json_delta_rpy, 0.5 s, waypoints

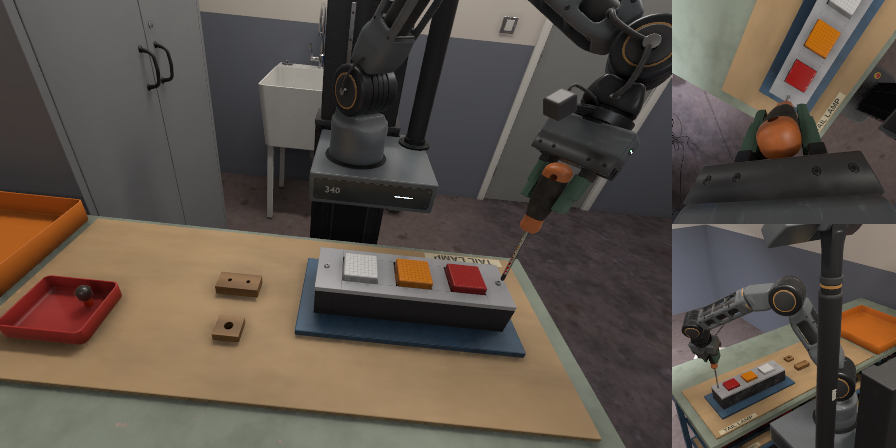R 464 253 247, 25 -31 -92, -77 -64 1, 32. Base. Camera 880 -28 461, -81 0 -58, -7 99 8

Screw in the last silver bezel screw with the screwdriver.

{"arm": {"position": {"x": -4.9, "y": -6.9, "z": -0.6}, "rotation": {"roll": -0.6, "pitch": 0.5, "yaw": 57.0}, "grip": 0.00}, "base": {"forward": -0.1, "left": 0.0, "turn_left": 0.0}}
